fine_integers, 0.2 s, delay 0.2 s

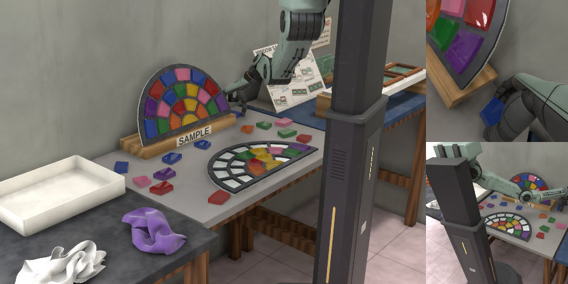R 590 -495 22, 0 -1 -100, 99 15 0, 69, tips 19 11 149, 31 100 151, 8 99 150, -13 48 79. Base. Camera -641 1706 927, 48 -79 -39, -85 -52 1
59035,-49511,2186,20447,23816,-75,6929,1941,1125,14911,3056,10039,15051,842,9890,15030,-1335,4823,7922,0,0,0

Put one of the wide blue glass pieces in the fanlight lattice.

59029,-49512,2196,20445,23813,-70,5268,2022,2319,14832,3071,9584,14961,847,9217,14856,-1336,4823,7522,18,0,-2
